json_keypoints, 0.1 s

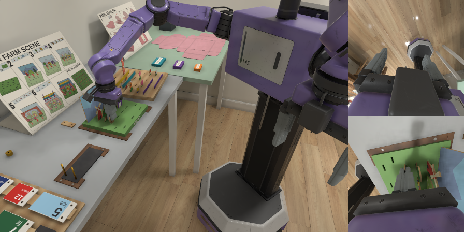R 599 -277 50, 0 1 -100, 61 -79 -1, 3. L 458 366 307, 0 0 -100, 0 -100 0, 94. Base. Camera 800 476 595, -44 -67 -59, -84 55 0
{"right": {"points": [599.3, -277.8, 170.0, 592.2, -268.2, 50.1, 606.0, -286.2, 49.9]}, "left": {"points": [458.3, 365.5, 426.7, 458.4, 308.6, 306.7, 458.5, 422.6, 306.7]}, "base": [0.0, 0.0, 0.000]}

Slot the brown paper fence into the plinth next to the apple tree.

{"right": {"points": [600.1, -277.9, 161.6, 593.7, -269.3, 41.7, 605.9, -285.1, 41.6]}, "left": {"points": [459.7, 365.3, 426.1, 459.6, 308.4, 306.1, 459.7, 422.4, 306.2]}}
